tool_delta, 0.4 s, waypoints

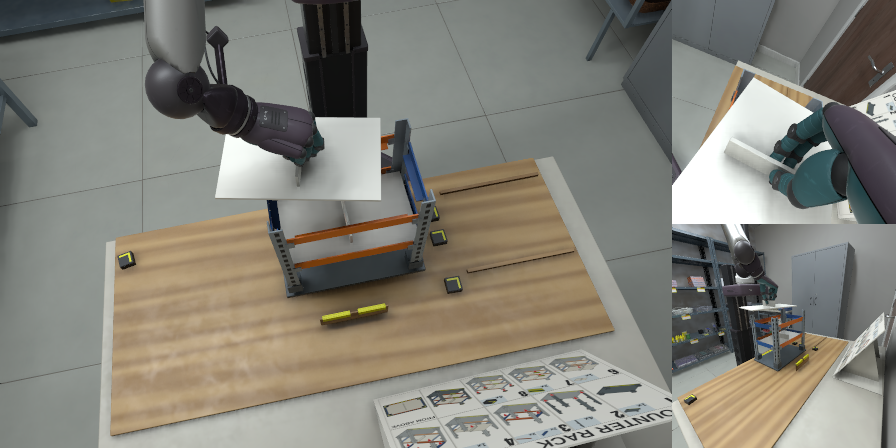R -93 638 483, 6 98 18, 100 -5 -3, 0, tips 15 39 124, 23 55 125, 6 54 125, -10 42 56, -22 42 51. Base. Camera 992, -5 88 47, 100 5 0

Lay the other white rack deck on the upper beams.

R493562512503501476499t501513495i499493497m500493497r500500500l501499501
